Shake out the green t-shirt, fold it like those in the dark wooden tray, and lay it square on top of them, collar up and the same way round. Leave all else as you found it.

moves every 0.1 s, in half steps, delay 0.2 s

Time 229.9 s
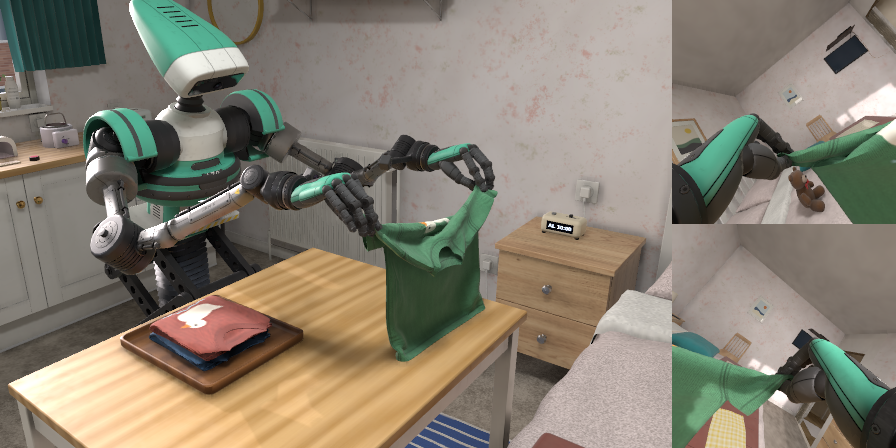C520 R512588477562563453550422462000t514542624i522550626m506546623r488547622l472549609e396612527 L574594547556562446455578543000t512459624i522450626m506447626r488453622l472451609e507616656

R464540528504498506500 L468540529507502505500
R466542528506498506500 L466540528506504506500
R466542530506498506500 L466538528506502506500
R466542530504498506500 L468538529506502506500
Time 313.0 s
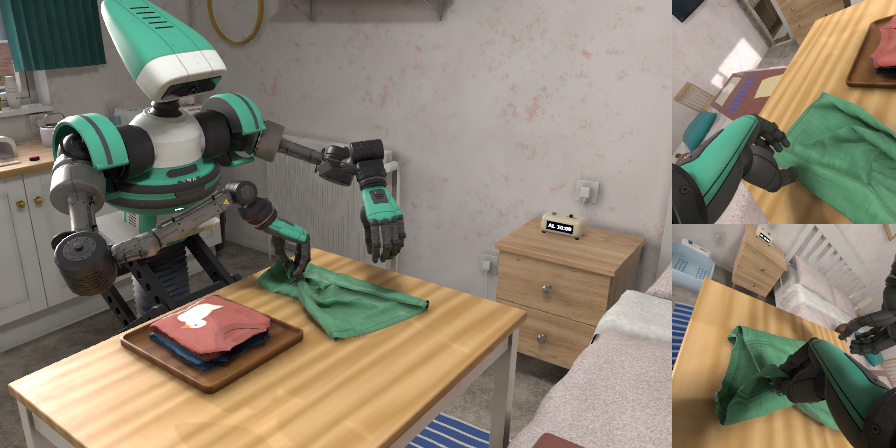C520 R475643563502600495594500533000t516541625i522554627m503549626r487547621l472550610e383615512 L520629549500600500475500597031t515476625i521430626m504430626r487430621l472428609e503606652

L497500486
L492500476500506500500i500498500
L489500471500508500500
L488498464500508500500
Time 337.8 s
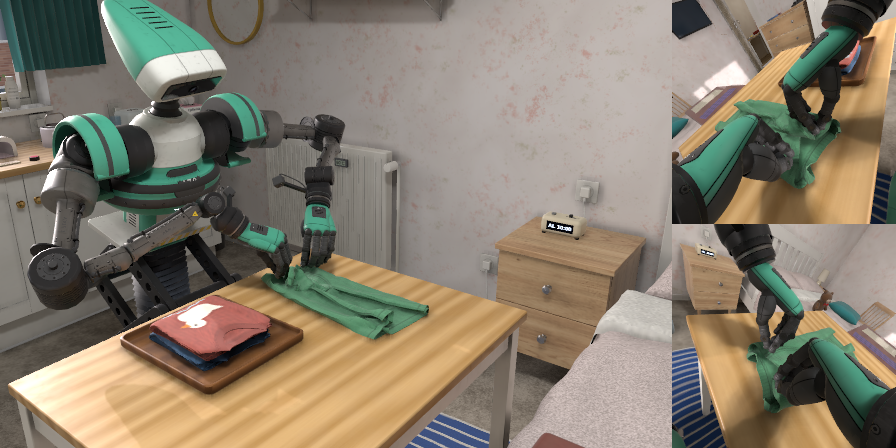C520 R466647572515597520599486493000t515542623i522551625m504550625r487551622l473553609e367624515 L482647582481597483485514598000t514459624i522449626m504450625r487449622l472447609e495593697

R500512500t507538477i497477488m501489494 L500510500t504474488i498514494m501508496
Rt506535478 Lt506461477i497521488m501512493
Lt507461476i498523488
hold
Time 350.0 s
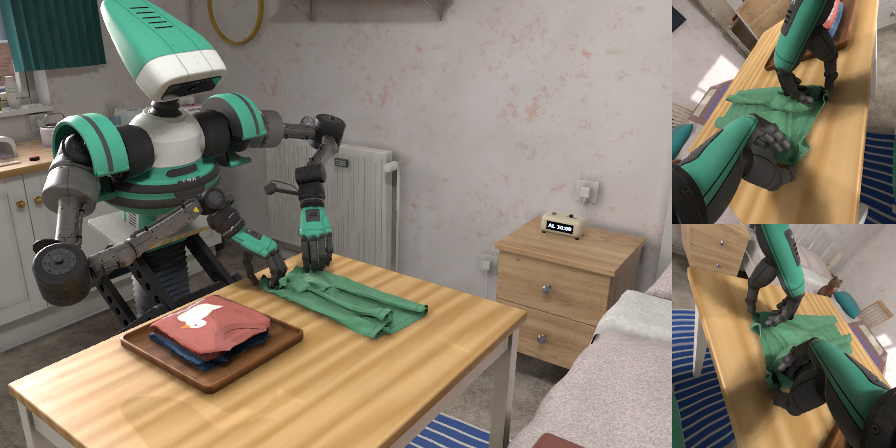C520 R458651567500600500600500495027t515527624i521569625m504568625r487567622l473570609e370621513 L484652589500600499493501600025t515473624i521433626m504433625r487432621l472430609e495592697

Rt500503500i500494500m500496500r500494500l500495500 Lt500496500i500507499m500505500r500505500l500506500
Rt500503500i500494499m500496500r500494500l500495500 Lt500496500m500505500r500505500l500506500
Rt500503500i500493499m500495500r500494500l500495500 Lt500495500i500505500m500505500r500505500l500506500
Rt500504500i500493499m500495500r500494500l500495500 Lt500495500i500504500m500506500r500505500l500506500
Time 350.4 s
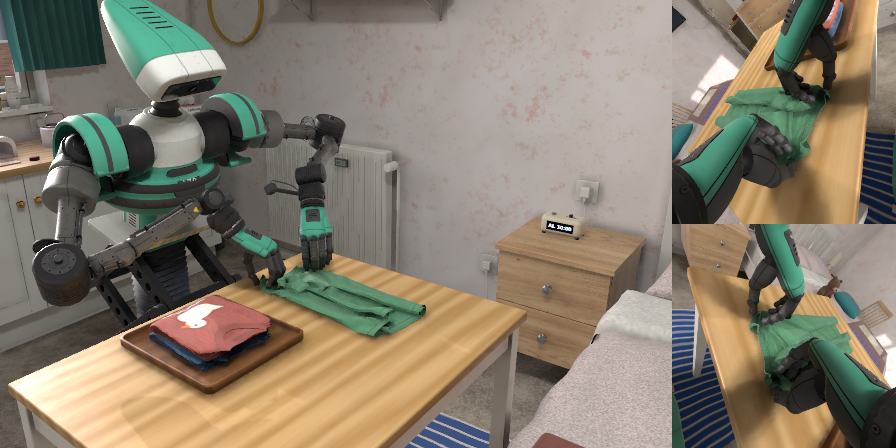C520 R458651567500600500600500495020t515530624i521565626m504564625r487560622l473563609e370621513 L484652589500600499493501600014t515469624i521441625m504438625r487438622l472437609e495592697

Rt500504500m500495500r500494500l500495500 Lt500495500i500505500m500506500r500505500l501506500
Rt500504500i500494500m500495500r500494500l500495500 Lt499495500i500505500m500506500r500505500l501506500
Rt500504500i500494500m500495500r500494499l500495500 Lt499495500i500505500m500506500r500505500l500506500
Rt500504500i500494500m500495500r500495499l500495500 Lt500494499i500506499m500507499r500505500l500506500
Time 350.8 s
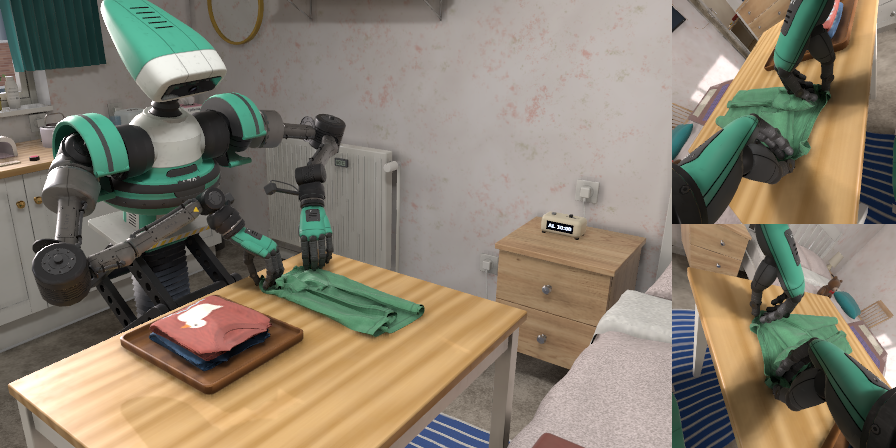C520 R458651567500600500600500495011t515534624i521560626m504559625r487553622l472557609e370621513 L484652589500600499493501600004t516464625i521446626m504443626r487445622l472444609e495592697

Rt500505500i499492499m500495500l500495500 Lt500493499i499506498m500505499r500505500
Rt500505500i499491499m500494500l500496500 Li499505499m501502499r500505500
Rt500506499m500494499 Lt501480493i498511496m501506497
Rt500507499i500496498m500493499 Lt504465483i498519491m501510494
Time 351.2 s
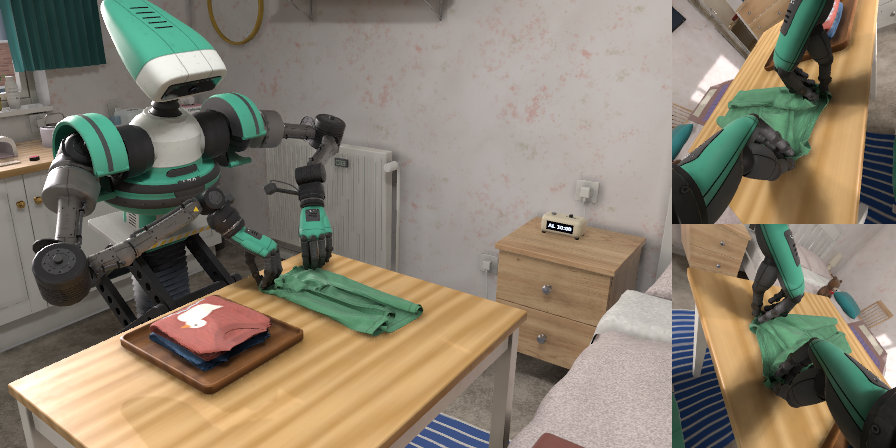C520 R458651567501600500600499495003t515537625i521556627m504554626r487548621l472551609e370621513 L484651589500600499493501600000t515463626i522448626m503448626r487451622l472451610e495592697

Rt501511497i499492497m501496498 Lt506455473i497526487m501514493
Rt503528489i498483494m501492496 Li497527486
Rt505543477i497476488m502488493
Rt507547473i498473486m501486492 Lt507459475
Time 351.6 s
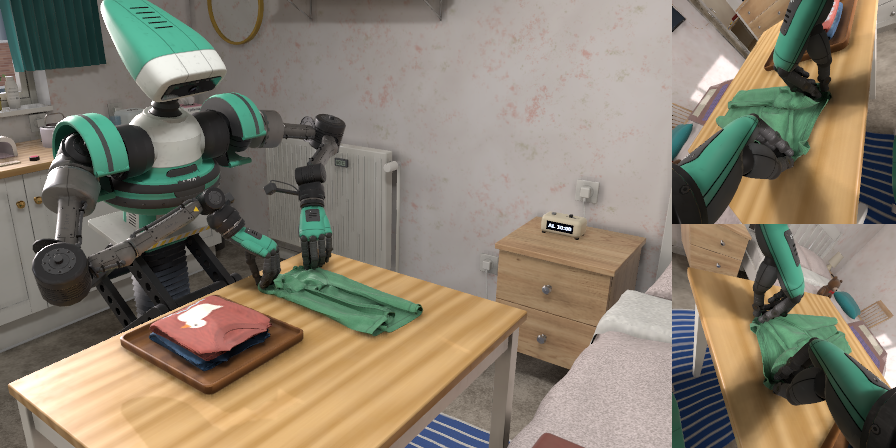C520 R458651567500600499600500495001t515536626i521551626m504551626r487547621l472549609e370621513 L484652589500600499493501600000t514459625i521447626m503449625r487453622l472451609e495592697

Li496525487
hold
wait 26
R500496500 L502496501
R502488501 L503486499
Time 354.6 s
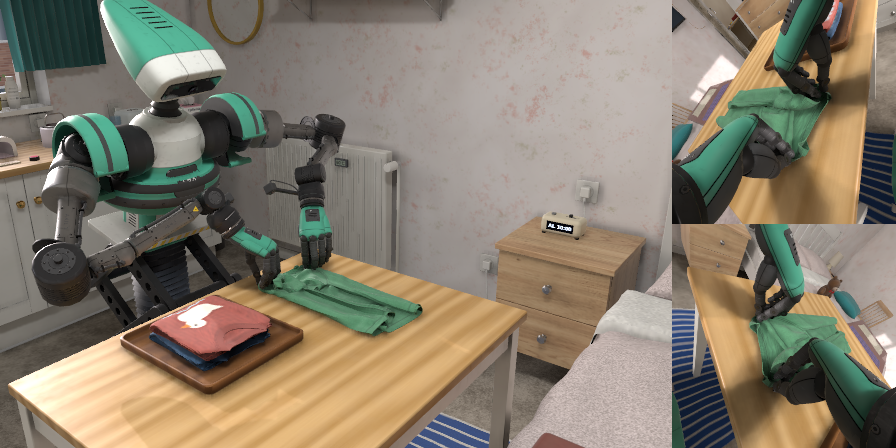C520 R458651567500600499600500495000t516538625i522552626m508552626r487547621l472549609e370621513 L483652589500600499493501600000t513456623i522451625m503448626r487453622l472451609e495592697

R505478498 L505476498
R506468496 L506468496
R507458492 L506460494
R510452491 L508452490
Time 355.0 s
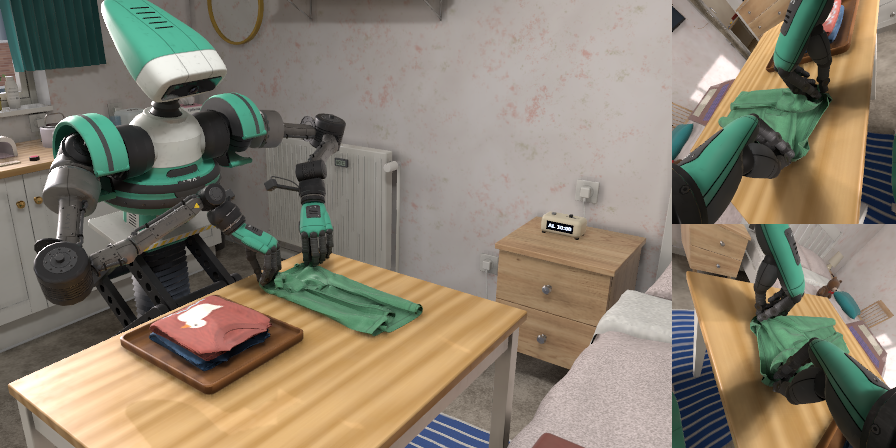C520 R458648567500600500600500495000t516538625i522552626m508552626r487547621l472549609e371620513 L484648589500600500493500600000t513455623i522451625m503448626r487453622l472451609e496592697

R514446484e521474489 L514446486
R520442480 L521442482
R526440475 L526440475
R529442472 L530442470
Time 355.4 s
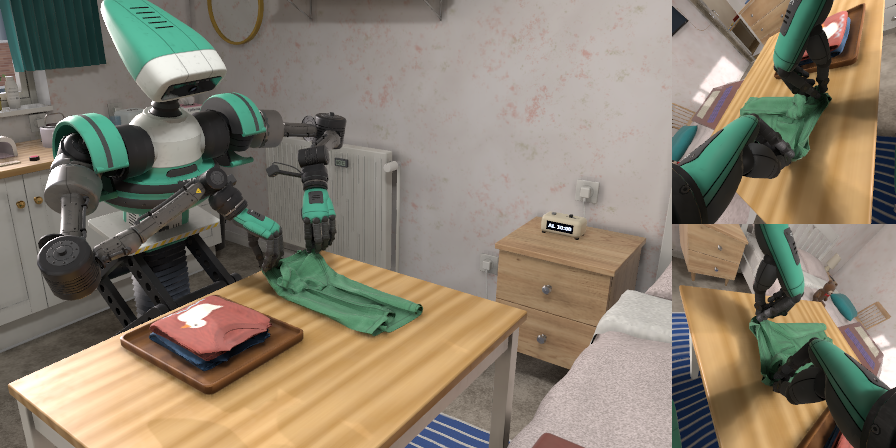C520 R461638564500600499600500495000t516538625i522552626m508552626r487547621l472549609e375617511 L487638586500600499493501600000t513455623i522451625m503448626r487453622l472451609e497590696

R533444467 L532446469
R534448464 L535450468e519494464
R537454462 L536454464
R539458463 L539456463
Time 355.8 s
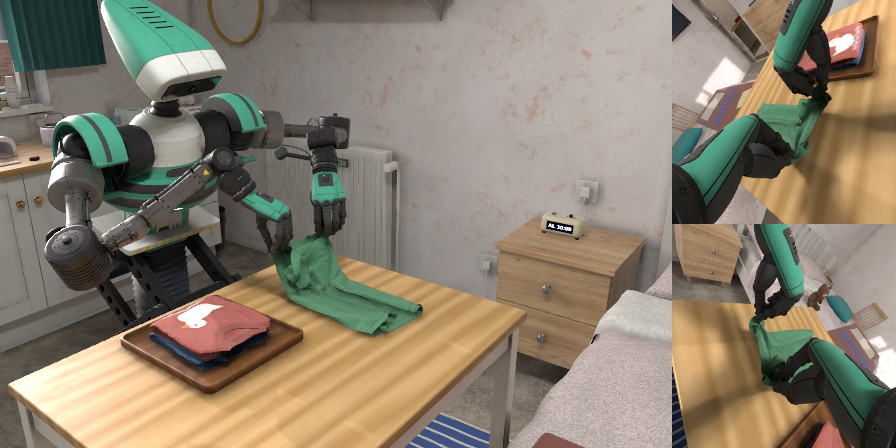C520 R467626558500600500600500495000t516538625i522552626m508552626r487547621l472549609e381611510 L493627580500600500493500600000t513455623i522451625m503448626r487453622l472451609e500590689

R542458460 L540458459
R543462458 L543460458
R544468454 L545468457
R547478453 L546476455
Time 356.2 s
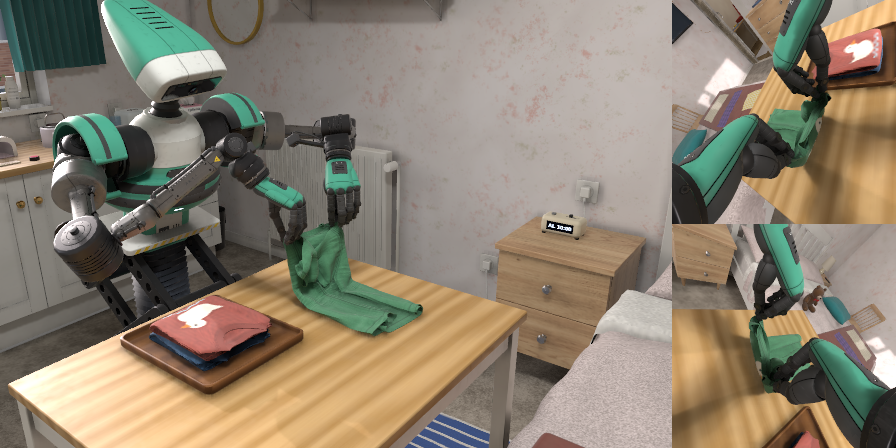C520 R475617550500600500600500495000t516538625i522552626m508552626r487547621l472549609e386607509 L501618572500600500493500600000t513455623i522451625m503448626r487453622l472451609e504590680

R547488453 L547488453
R547498451 L549498454
R549504452e516488504 L549506452
R547508453 L546508455498500499500
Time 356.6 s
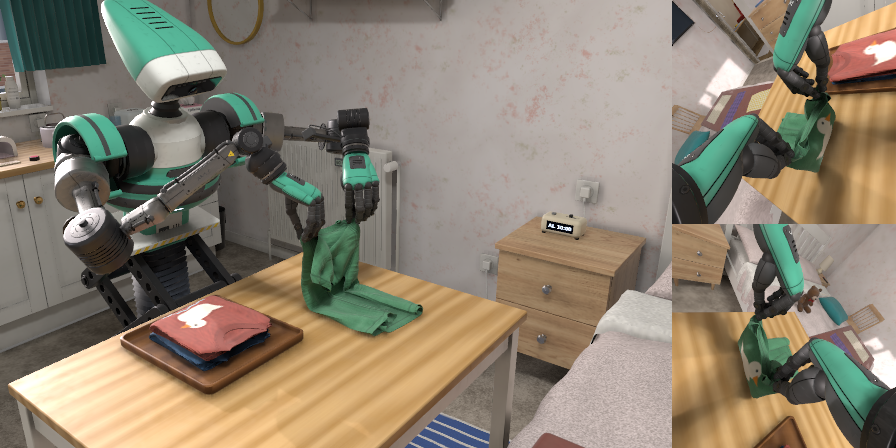C520 R485613541499600500600501496000t516538625i522552626m508552626r487547621l472549609e391603510 L511614563500600500493500600000t513455623i522450625m503448626r487453622l472451609e507590669

R530506470 L530504470
R510504489
L500498500
hold
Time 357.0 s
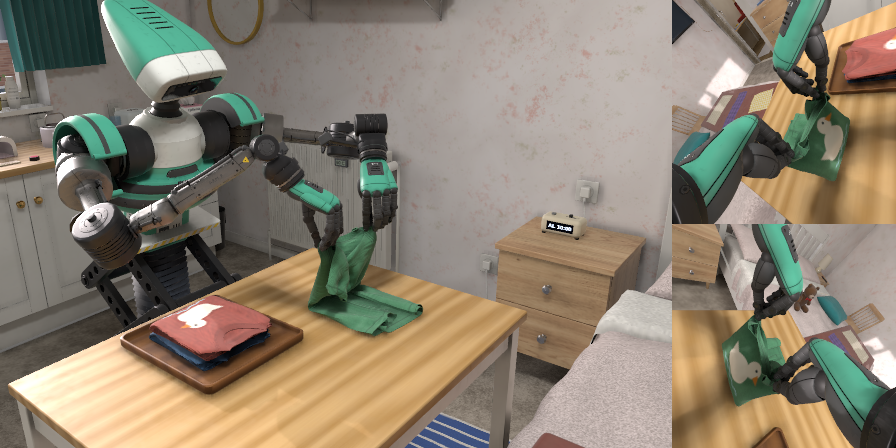C520 R493615533499600500600501496000t516538625i522552626m508552626r487547621l472549609e395601511 L519615555500600500493500600000t513455623i522451625m503448626r487453622l472451609e508591660

hold
hold
hold
hold
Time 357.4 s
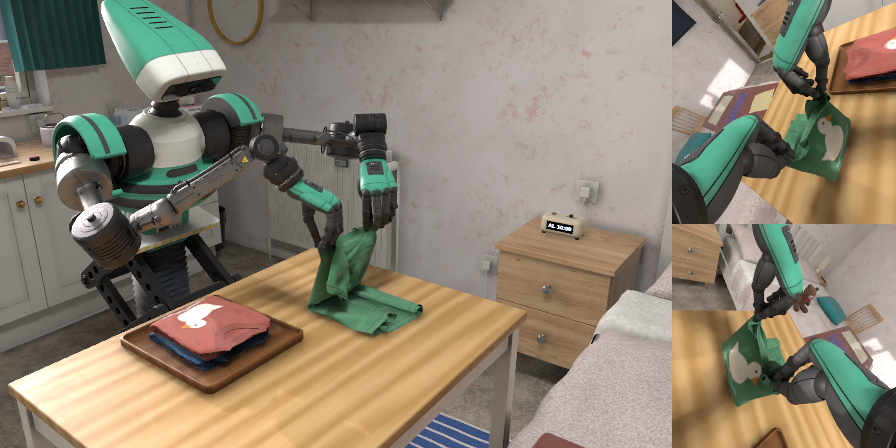C520 R493615533500600500600500495000t516538625i522552626m508552626r487547621l472549609e395601511 L518615555500600500493501600000t513455623i522450625m503448626r487453622l472451609e508591660

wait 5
R519504482 L519504482
R536510464 L536510464
R546520455 L547522453e499498451
R546528455 L544530454
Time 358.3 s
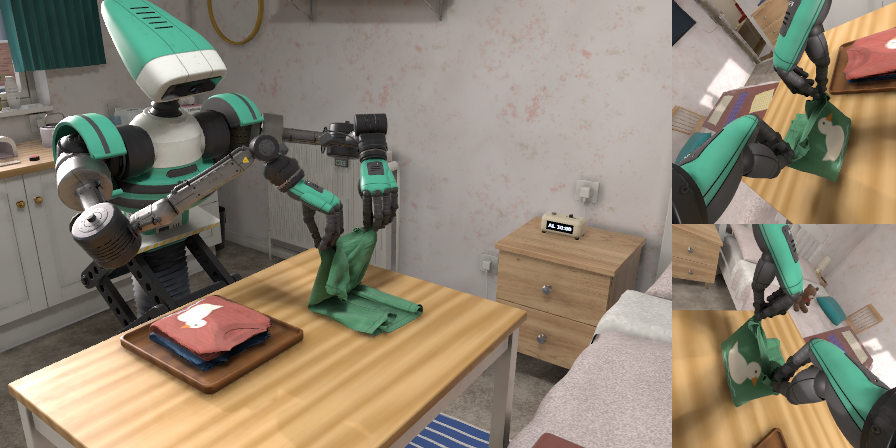C520 R494615532500600500600500495000t516538625i522552626m508552626r487547621l472549609e395601511 L520615554500600499492501600000t513455623i522450625m503448626r487453622l472451609e508591659

R543536458 L541536457500500500500
R540542459 L538542461
R537548462 L536548464
R536550466 L536550466498500499500
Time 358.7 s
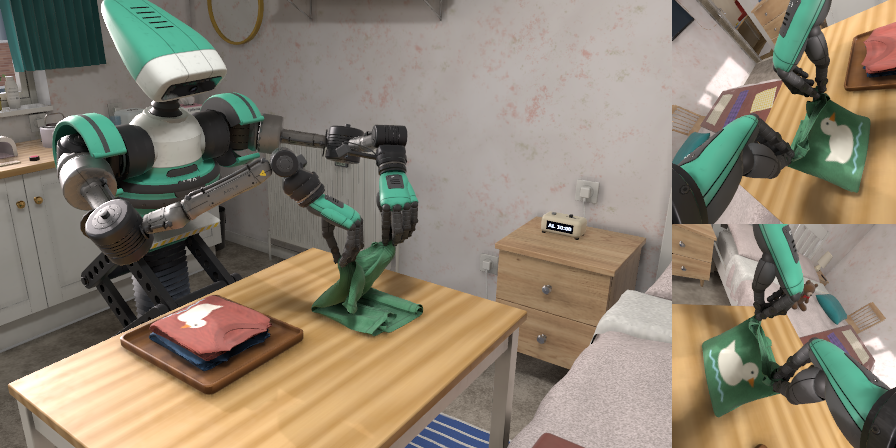C520 R503621523499600500600501496000t516538625i522552626m508552626r487547621l472549609e401601514 L529621545500600500493500600000t513455623i522451625m503448626r487453622l472451609e507591648

R531552469 L532552469
R527552472 L527552472
R523550477 L522550476
R519548482 L518548481
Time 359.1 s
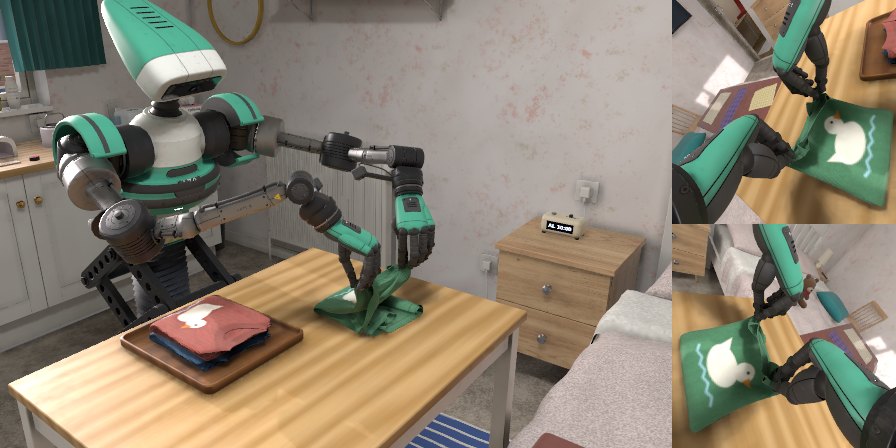C520 R511631515499600500600501496000t516538625i522552626m508552626r487547621l472549609e405602518 L536631538500600500493500600000t513455623i522451625m503448626r487453622l472451609e505594639

R516540486 L516540486
R510534489 L512534490
R506526494 L507524492
R504520495 L504518495
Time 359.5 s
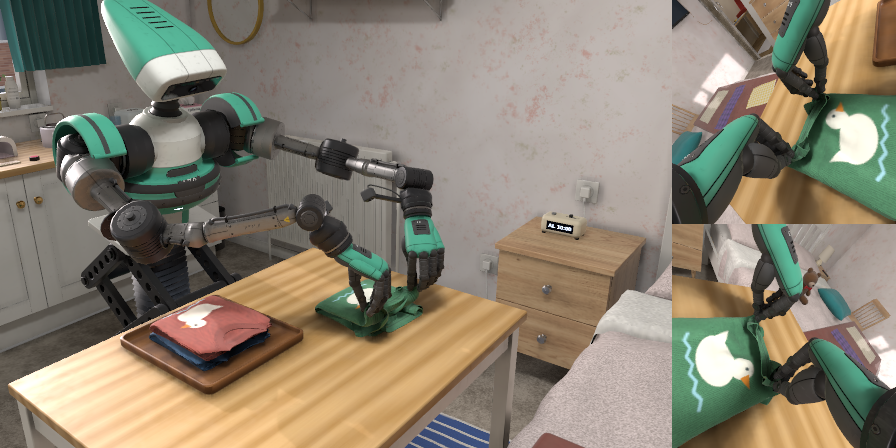C520 R515641511500600500600501496000t516538625i522552626m508552626r487547621l472549609e409604522 L540641534500600500493500600000t513455623i522451625m503448626r487453622l472451609e502597632

L501510496
hold
hold
R500500500
